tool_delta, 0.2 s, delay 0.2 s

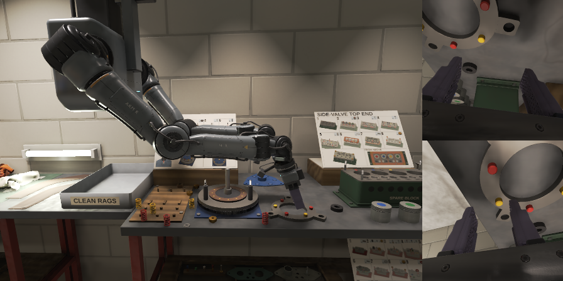R 295 356 750, 34 94 -5, 16 0 99, 46. L 319 319 896, 49 87 -8, 16 0 99, 83. Base. Camera 419, 0 18 98, 100 2 0

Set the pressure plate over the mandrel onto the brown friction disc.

R505502516 L513500522 B500500500
